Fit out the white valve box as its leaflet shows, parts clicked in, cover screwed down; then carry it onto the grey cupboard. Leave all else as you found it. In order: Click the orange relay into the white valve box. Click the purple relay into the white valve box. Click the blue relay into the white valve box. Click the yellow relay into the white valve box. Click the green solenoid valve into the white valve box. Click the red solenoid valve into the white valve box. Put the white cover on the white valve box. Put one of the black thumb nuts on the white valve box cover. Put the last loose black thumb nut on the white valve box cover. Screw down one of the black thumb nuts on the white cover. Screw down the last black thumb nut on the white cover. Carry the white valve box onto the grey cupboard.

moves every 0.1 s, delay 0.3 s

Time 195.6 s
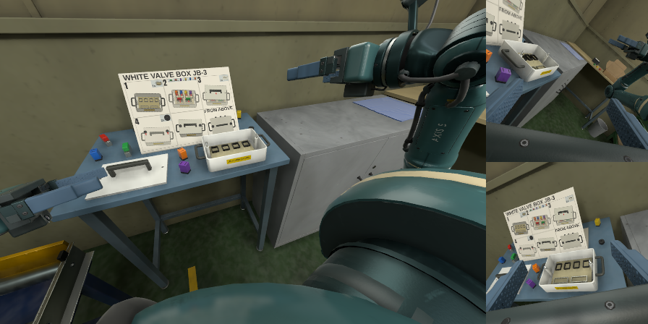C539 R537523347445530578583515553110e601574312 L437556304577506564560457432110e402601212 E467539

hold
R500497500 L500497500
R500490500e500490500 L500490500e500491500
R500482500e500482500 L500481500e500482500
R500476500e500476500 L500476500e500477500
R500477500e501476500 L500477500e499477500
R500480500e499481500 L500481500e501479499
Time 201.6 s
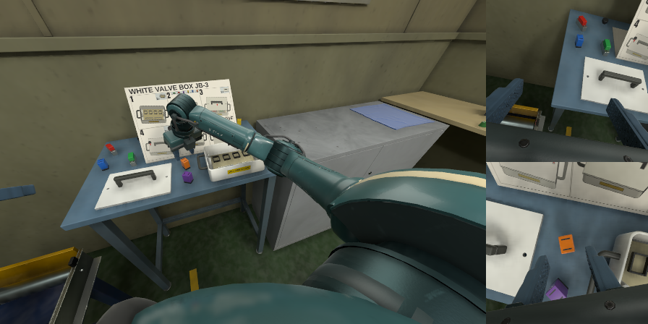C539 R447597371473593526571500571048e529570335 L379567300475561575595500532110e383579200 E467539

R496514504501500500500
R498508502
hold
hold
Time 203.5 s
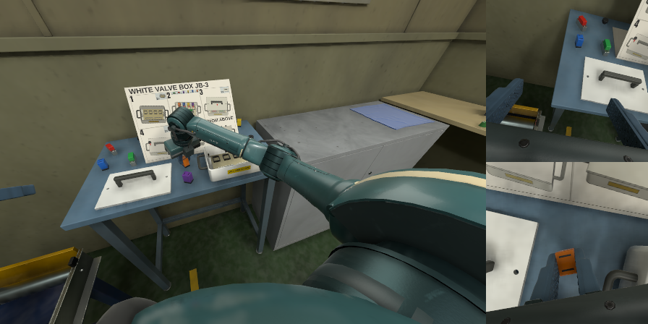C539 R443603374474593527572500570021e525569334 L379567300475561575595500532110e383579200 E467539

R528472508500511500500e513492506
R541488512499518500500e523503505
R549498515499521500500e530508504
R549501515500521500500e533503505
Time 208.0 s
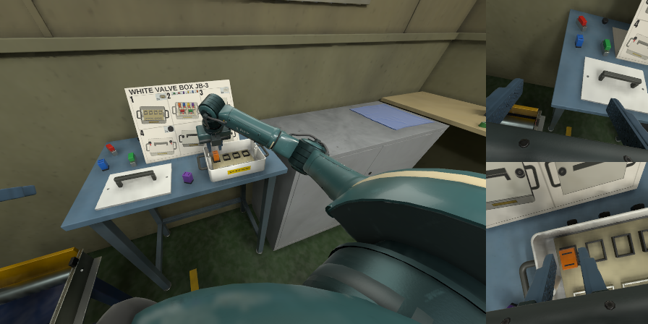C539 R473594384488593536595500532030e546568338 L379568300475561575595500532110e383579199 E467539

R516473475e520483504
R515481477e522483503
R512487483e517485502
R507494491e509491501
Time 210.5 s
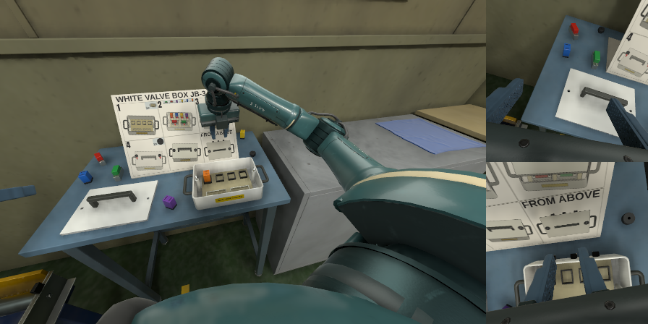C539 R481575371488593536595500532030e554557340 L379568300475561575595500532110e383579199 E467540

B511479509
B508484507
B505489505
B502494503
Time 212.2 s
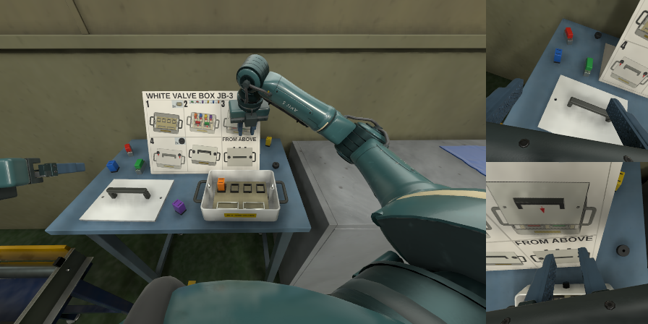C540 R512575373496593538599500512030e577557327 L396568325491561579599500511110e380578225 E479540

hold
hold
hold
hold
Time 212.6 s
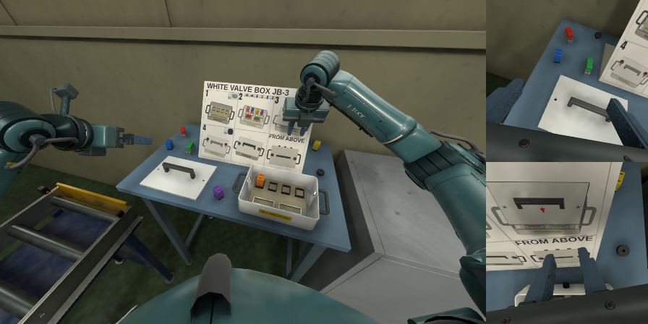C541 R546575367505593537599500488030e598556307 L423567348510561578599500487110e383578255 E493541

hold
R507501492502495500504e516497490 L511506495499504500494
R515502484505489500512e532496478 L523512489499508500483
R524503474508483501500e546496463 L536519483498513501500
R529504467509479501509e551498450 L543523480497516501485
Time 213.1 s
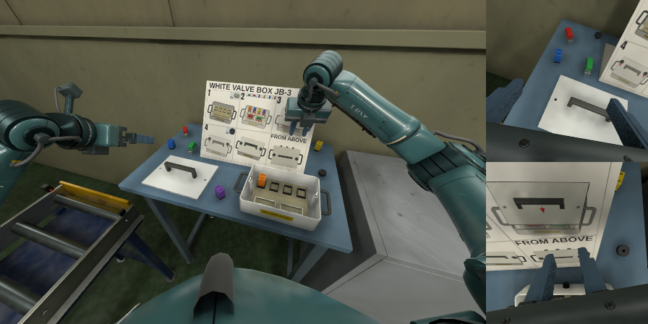C541 R547575366505592538599500488030e599556306 L424567348511561578599500486110e383578255 E493541

R531504464510477501500 L547526478497517501500
R531504463510477502508 L548526477497517501487
R531503462510477503500 L547526476497518501500
R530503462509477504509 L545525477497518501487
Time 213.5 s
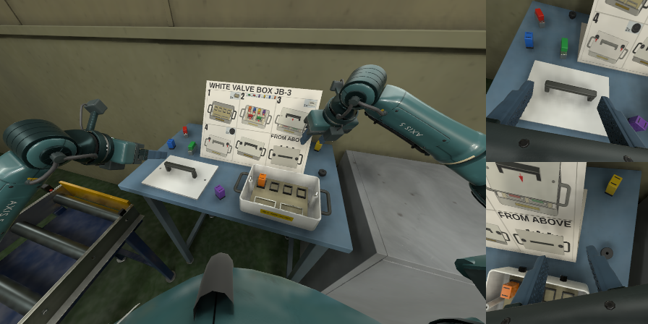C541 R559576353491586550598500518051e622554285 L442577340527564572593500464082e385583253 E493541

R527503463508477504500 L542524478498516501500
R526503465507479505500e503451424 L540523480498515501500
R526502468507481505508e496468435 L535520482498513501494
R526502470507482506500e493487447 L528515486498511501500
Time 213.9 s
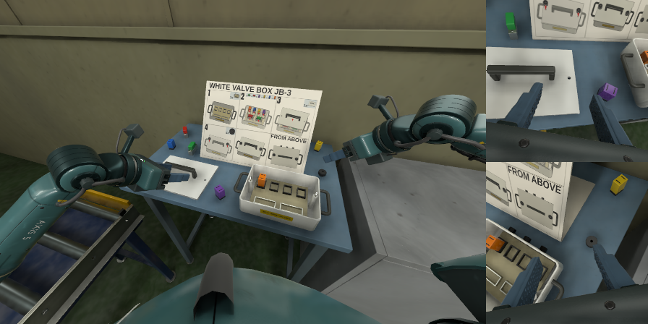C541 R570577339472579555589500546068e635543258 L459586331541567562583500445060e387587253 E493541

R525502470507482506504e493502455 L521512489499508501500
R522502472506483505500 L512507494499505501500
R517502476505485504500 L505503497
R509502486502491503500
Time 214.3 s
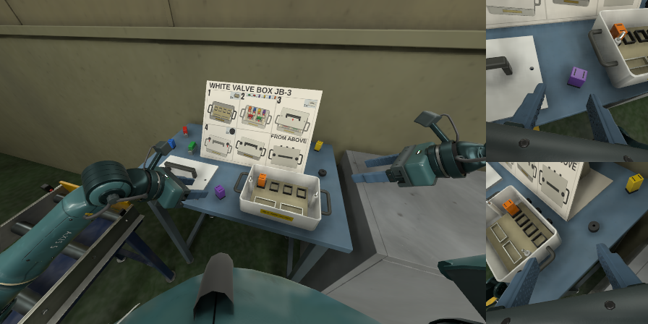C541 R581578325451570552573501568079e635529230 L472594324550569552572500431054e392591255 E493541

R503501495501496501500
R500500499
hold
L500500500
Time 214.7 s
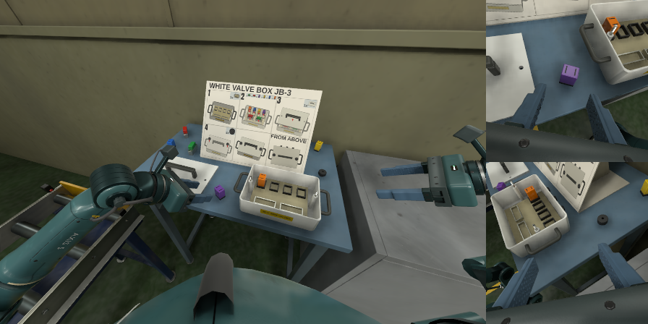C541 R587579317439564547561500579080e633532218 L475595323551570550570500429054e393592256 E493541

hold
L501501501500500500496
L507506506500501500500
L513512511501502500493
L518517516501503500500
L520520517500503500500
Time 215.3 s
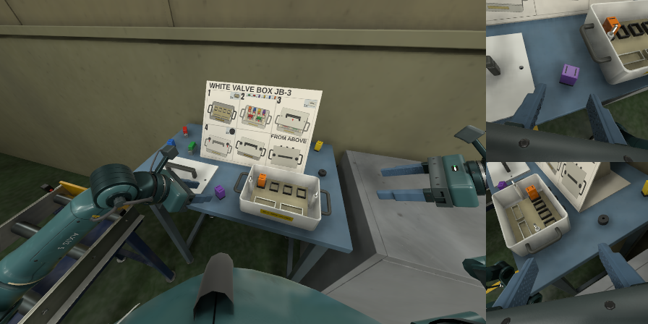C541 R587579317439564547561500580080e633532218 L475596323551570550570500429053e394592256 E493541

L518520516500502500500
L514517512
L509512508
L505507504
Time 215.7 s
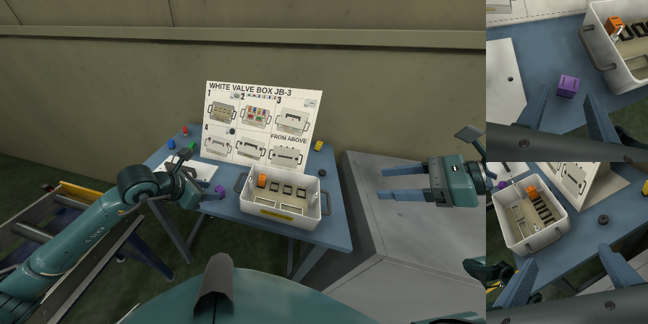C541 R587579317439564547561500580080e633532218 L483603330553570548567500426046e401597260 E493541

L502503502
hold
hold
L500500500500500499471
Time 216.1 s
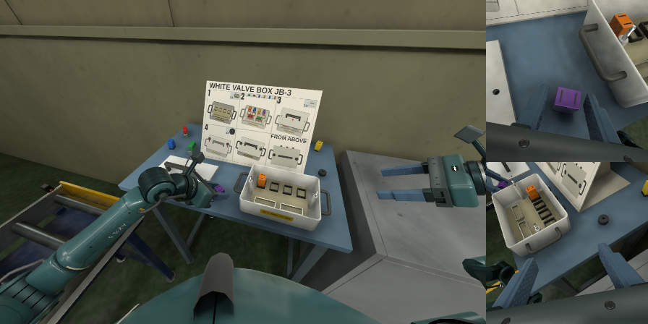C541 R587579317439564547561500580080e633532218 L486608333553570548567500426046e404598261 E493541

hold
L500500500500500500500
hold
hold
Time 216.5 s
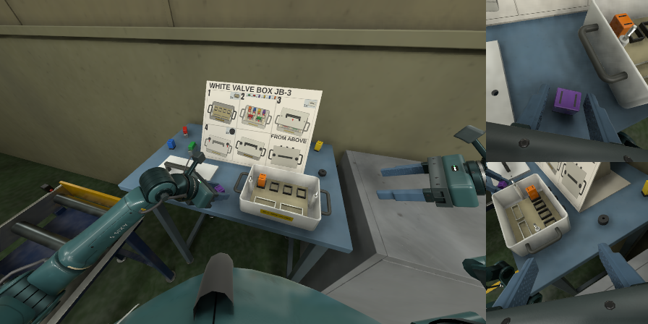C541 R587579317439564547561500580080e633532218 L486608333554569548567500426038e404598261 E493541

hold
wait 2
L500488500
L500475500
L500461500
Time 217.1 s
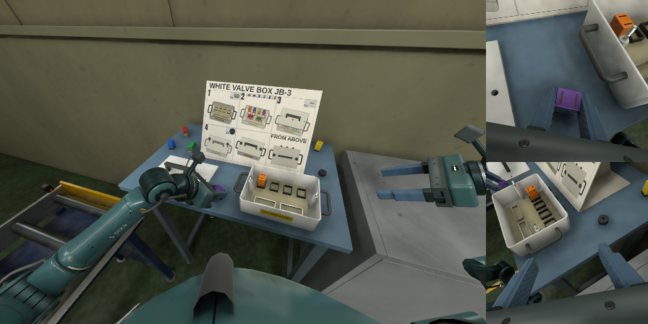C541 R587579317439564547561500580080e633532218 L486608333554569548567500426027e404598261 E493541

L503453500500501500500
L515454500500506500500
L529464499500513500500
L543480499500520500500
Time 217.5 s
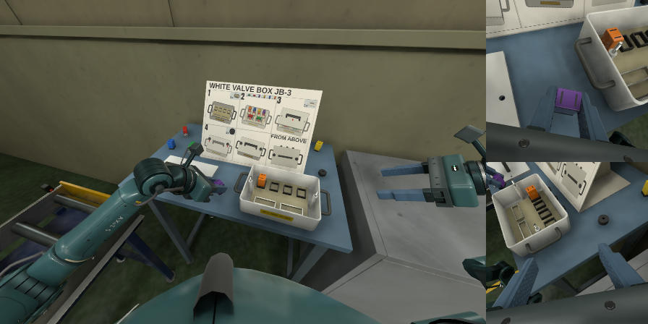C541 R587579317439564547561500580080e633532218 L486596333554569548567500426027e405593269 E493541

L553492498500524500500
L558498497500526500500
L558499497500526500500e543492524
L557500497500527499500
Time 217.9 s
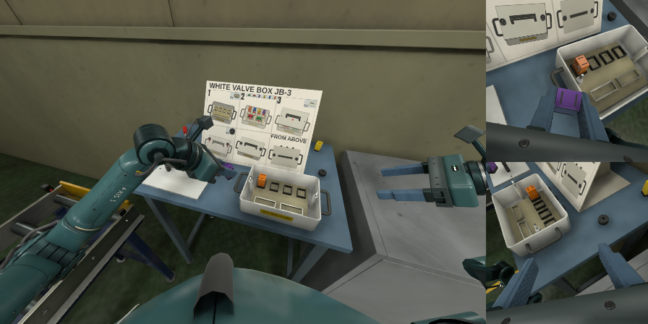C541 R587579317439564547561500580080e633532218 L500583333563569536549500413027e415587282 E493541

L556501497500527499500
L556500497500526500500
L555501497500525500500
L549505497500523500500
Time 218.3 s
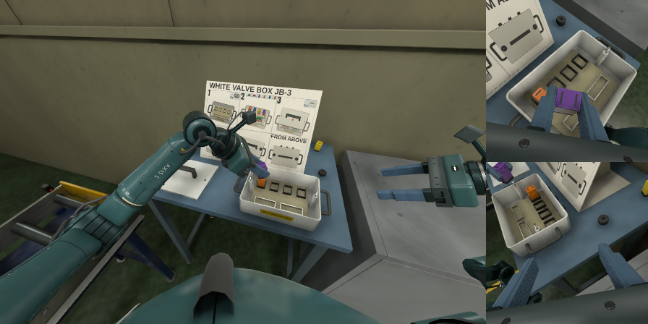C541 R587579317439564547561500580080e633532218 L522583332571569512517500401027e429584290 E493541

L540510498500520500500
L524518499500512500500
L509524500
L501518501
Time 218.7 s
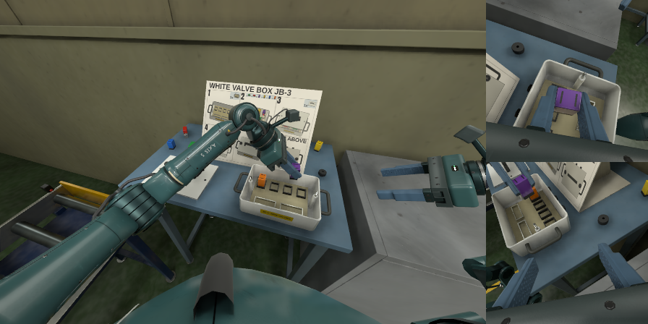C541 R587579317439564547561500580080e632532218 L546584330570570483477500403027e455573297 E493541

hold
L500501500
hold
hold
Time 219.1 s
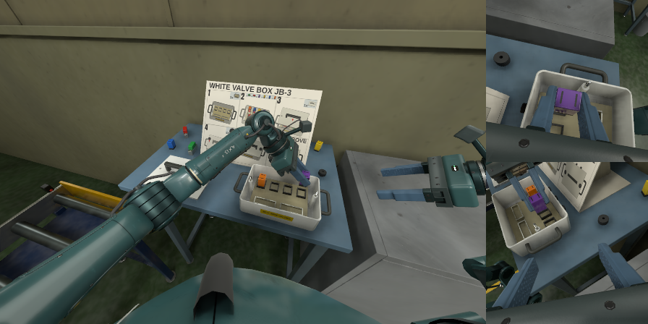C541 R587579317439564547561500580080e633532218 L551591330569569478470500405027e457574296 E493541

hold
hold
L504506501
L507513503500501499500
L507519502e508507495
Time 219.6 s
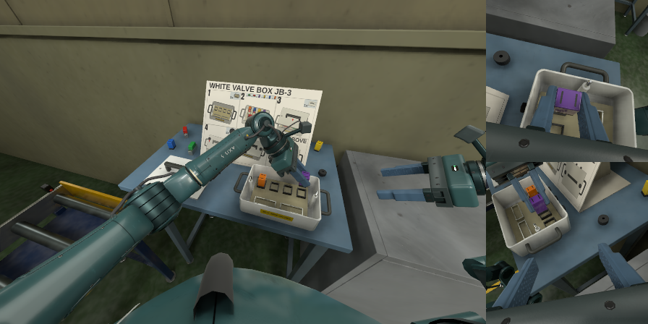C541 R587579317439564547561500580080e633532218 L551591330569569478470500405027e457574296 E493541

L503521501e505510494
L501518500
L500513500
L500510500
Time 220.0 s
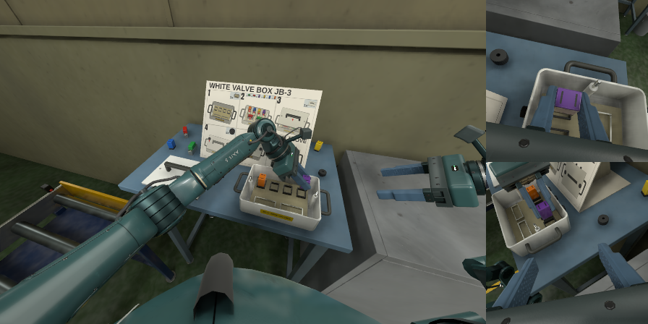C541 R587579317439564547561500580080e633532218 L553599331569569478469500405027e460577295 E493541

L500509500
L500509500
L500511500
L500514500500500501500
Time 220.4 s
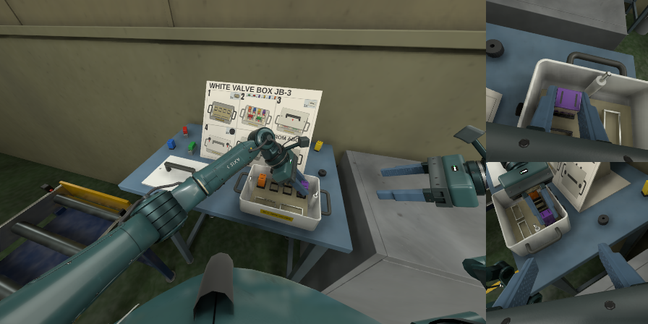C541 R587579317439564547561500580080e633532218 L553603331569569478469500405027e460578294 E493541

L500516500
L500513500
hold
hold
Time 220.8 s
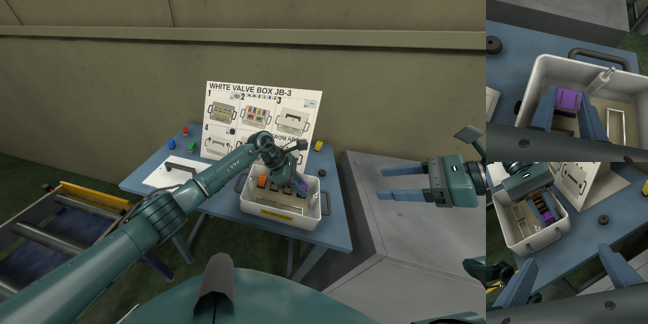C541 R587579317439564547561500580080e633533218 L553605331570568478469501405027e460579293 E493541

L500506500
L500501500
L500499500
L500499500500500501514
L500499500500500500509
hold
